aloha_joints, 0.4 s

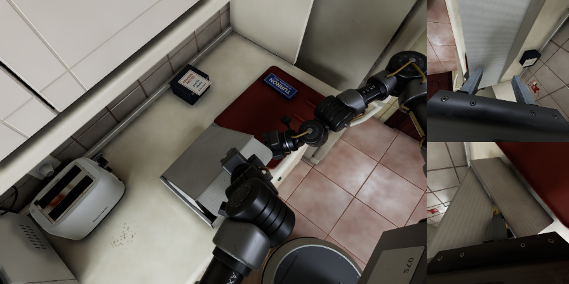R joints 87 55 -95 127 -26 -31 10, 566 -156 104, 67 57 -49, -36 -33 -87, 0. L joints 120 10 -89 101 -65 3 89, 534 -61 262, 40 -43 -81, 88 -6 47, 64. Torso joints 698. Base. Camera 399 145 908, 32 -29 -90, -79 -61 -8
[2.098, 0.173, -1.551, 1.766, -1.142, 0.053, 1.553, 0.58, 1.513, 0.953, -1.653, 2.217, -0.446, -0.534, 0.176, 0.00, 0.698, 0.000, 0.000, 0.000]

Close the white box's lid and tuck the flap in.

[2.010, 0.165, -1.601, 1.737, -1.098, -0.022, 1.491, 0.58, 1.512, 0.953, -1.654, 2.213, -0.448, -0.527, 0.179, 0.00, 0.697, 0.000, 0.000, 0.000]
